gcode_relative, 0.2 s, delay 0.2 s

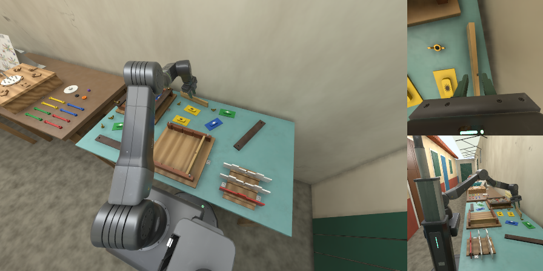R 215 -761 71, -4 -23 -97, -16 -96 23, 31. Base. Head -68 56. Camera -143 -70 710, 21 -52 -83, -93 -37 0

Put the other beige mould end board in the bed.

G91 G1 X-0.9 Y-0.6 Z0.0
